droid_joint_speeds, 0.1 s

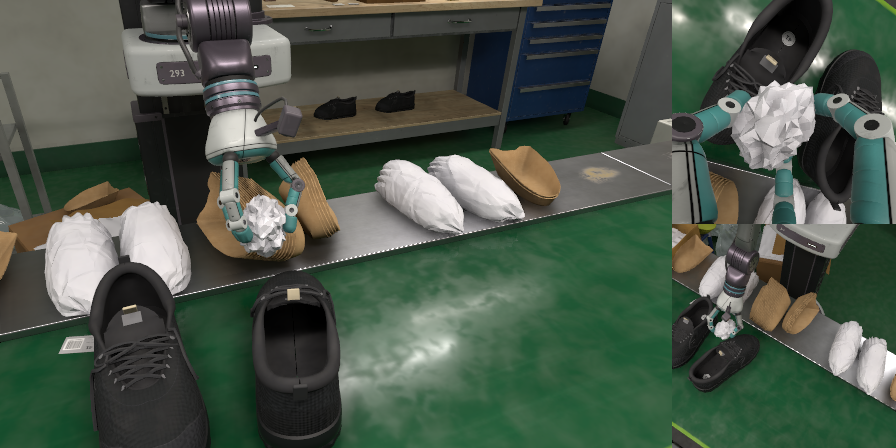R joints 0 48 111 -10 94, 532 4 944, 51 0 -86, -6 -100 -4, 48, tips 0 -35 123, 25 15 123, -25 14 123. Torso joints 715. Camera 1000 -94 1230, -80 33 -51, 37 93 1

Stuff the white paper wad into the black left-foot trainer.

[-0.02, 0.39, -1.30, 1.31, 0.07, 0.72, 0.000, 0.000, 0.000, 0.000, 0.000, 0.000, 0.000, 0.000, 0.000, 0.000]
